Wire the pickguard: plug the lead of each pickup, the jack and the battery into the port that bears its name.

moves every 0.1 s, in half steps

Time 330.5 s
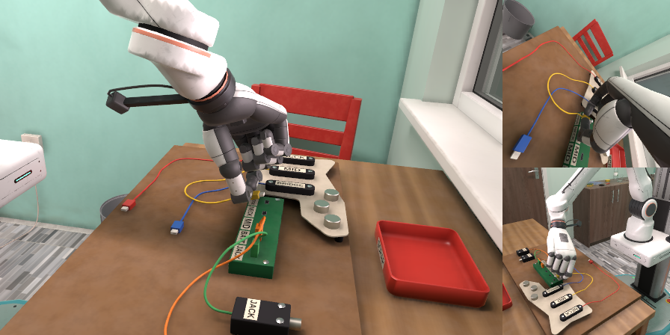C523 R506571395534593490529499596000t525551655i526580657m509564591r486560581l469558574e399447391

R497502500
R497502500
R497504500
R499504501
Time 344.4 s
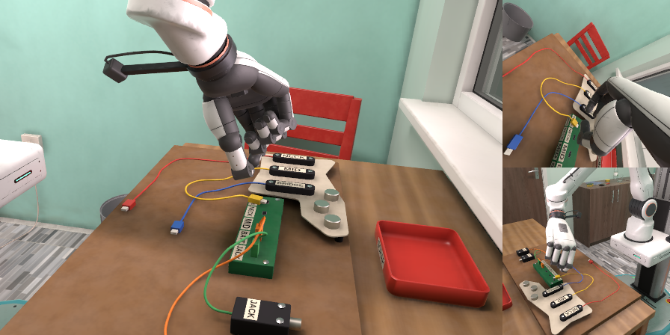C523 R506561396534593490529499596008t523545656i525588656m509561611r486557594l470555585e394445393

Rm500499497
Rt501500499m500500498
Rm500501498
hold
Rm500501498
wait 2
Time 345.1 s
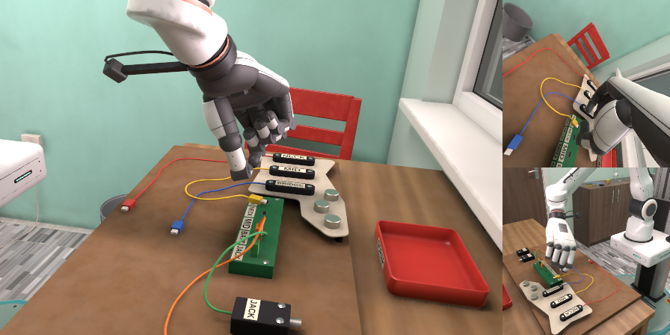C523 R506561396534593490529499596009t524544655i525589657m509562606r486557594l470555585e394445393

R500504500
R500508500500502500500
R500510500500504500500
R500508500
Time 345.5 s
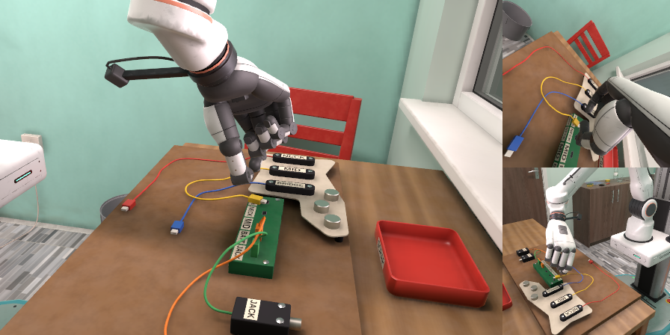C523 R506563396534594490530499595009t524544655i525589657m509562606r486557594l470555585e394445393

R500508500499504499500
R501508499
R500508500500504500500
R501510499
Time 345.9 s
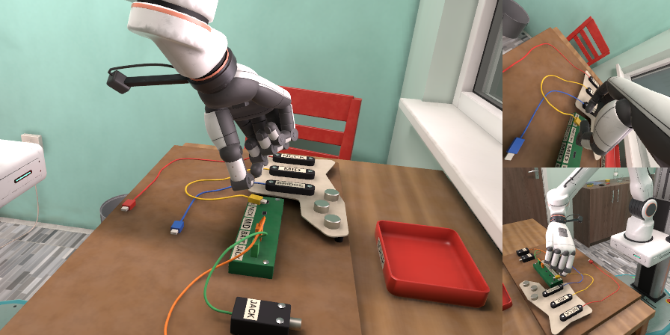C523 R507565395533594488533500594009t524544655i525589656m509562605r486557594l470555585e395446393

R500510500500502500500
R500508500500504500500
R500508500
R499510499501504499500
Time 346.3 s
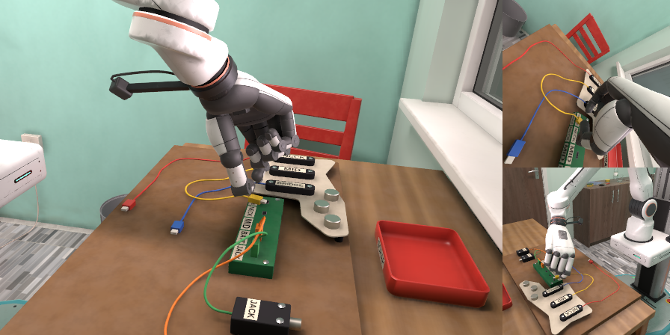C523 R507568395533594488535500594009t524544655i525589657m509562605r486557594l470555585e396446393

R499510499
R500508500499502499500
R501508499499504499500
R501508499500504500500
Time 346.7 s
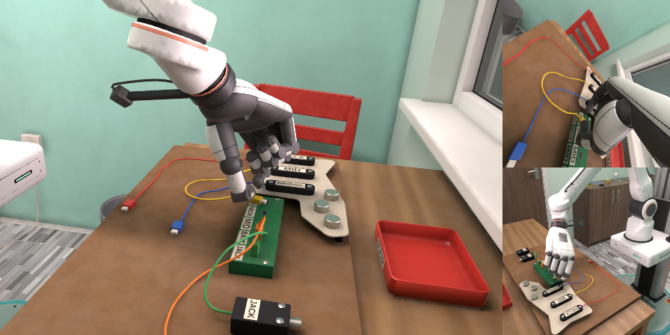C523 R507570395533593487537500593009t524544655i525589657m509562605r486557594l470555585e397446393

R500508500
R500506500
R499504501
R497502500
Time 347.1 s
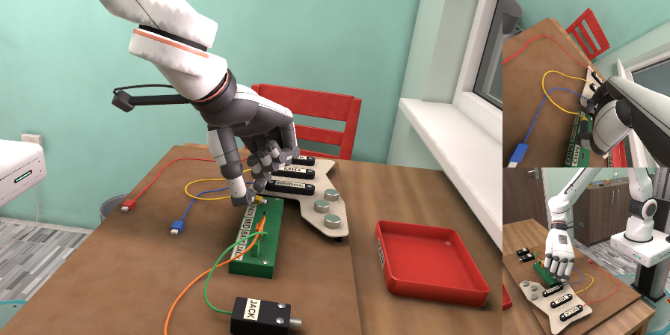C523 R508572395533593487538500592009t524544655i525589657m509562605r486557594l470555585e398447392

R497504500
R499504499
R500504500
R500504500
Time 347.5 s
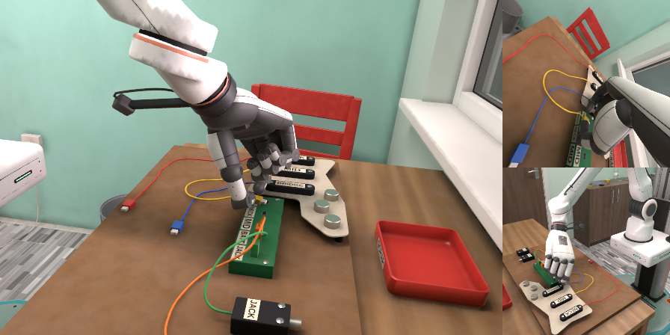C523 R508573395533593487538500592009t524544655i525589657m509562605r486557594l470555585e399447392

R497504500
R497498500
hold
hold
hold
